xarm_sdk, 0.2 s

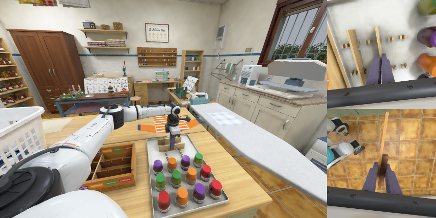R 339 -300 296, 0 -1 -100, 73 -69 0, 19. L 543 408 39, 0 1 -100, -55 -84 0, 4. Base. Head 46 25. Camera 135 66 540, 63 65 -42, 72 -70 0
right.set_servo_cartesian([338.7, -300.2, 295.9, 179.8, 0.2, 46.7])
right.set_gripper_position(128)
left.set_servo_cartesian([543.4, 408.0, 39.4, -179.7, 0.1, -33.1])
left.set_gripper_position(25)
base.move(0.0, 0.0, 0.0)
head.move(45.7, 24.6)

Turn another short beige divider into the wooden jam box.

right.set_servo_cartesian([338.7, -300.1, 296.4, 179.8, 0.2, 46.7])
right.set_gripper_position(0)
left.set_servo_cartesian([543.4, 407.9, 53.3, -179.7, 0.1, -33.1])
left.set_gripper_position(0)
head.move(45.6, 24.7)
